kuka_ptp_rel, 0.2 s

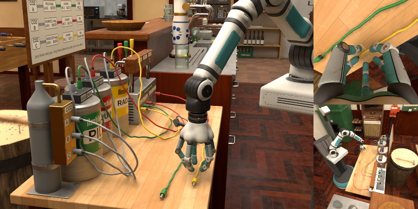R joints -71 44 97 0 38 -130, 246 530 41, 0 0 -100, -94 -34 0, 42, tips 0 -29 147, 27 -9 147, 17 23 146, -17 23 147, -27 -9 147. Torso joints 632. Base. Camera -279 1492 547, 56 -79 -27, -82 -58 0

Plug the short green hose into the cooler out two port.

PTP_REL {A1 -0.05, A2 -0.81, A3 0.11, A4 -0.01, A5 0.71, A6 0.06}
GRIP(49.0)
